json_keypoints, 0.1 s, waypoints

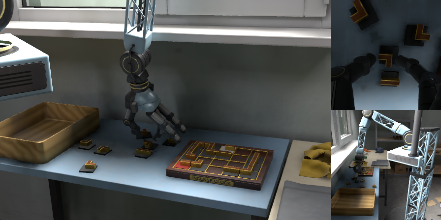R 581 263 48, 15 10 -98, 62 -79 2, 38, tips 0 -32 176, 30 124 157, 0 29 178, -30 125 157. Camera -61 -992 624, 47 82 -33, 86 -51 -3
{"arm": {"points": [563.4, 251.5, 166.1, 563.2, 285.7, 47.5, 599.0, 240.3, 48.4], "thumb": [0.0, -31.8, 176.0], "index": [30.3, 124.5, 157.0], "middle": [0.0, 29.3, 177.9], "ring": [-30.3, 124.6, 156.9]}}

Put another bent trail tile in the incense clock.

{"arm": {"points": [563.5, 250.6, 149.4, 562.6, 285.3, 31.0, 598.5, 239.9, 31.5], "thumb": [0.0, -32.0, 175.9], "index": [30.3, 124.4, 157.1], "middle": [0.0, 29.4, 177.8], "ring": [-30.3, 124.4, 157.6]}}
